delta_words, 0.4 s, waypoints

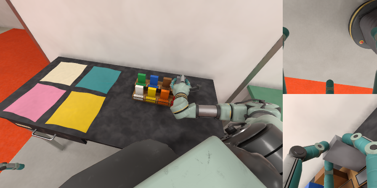R 236 485 546, 23 7 97, 5 100 -8, 36, tips 0 -10 147, 31 15 149, -31 15 149. L -502 498 52, 0 100 0, 88 0 48, 142, tips 0 82 147, 71 -41 147, -71 -41 147. Base. Head -28 49. Camera 1449, 0 75 66, 100 0 0

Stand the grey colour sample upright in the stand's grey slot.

R left 1 down 5 away 1 close 15t500500500i489498498m510497498 L right 1 away 1 tipaway 0 B500500500
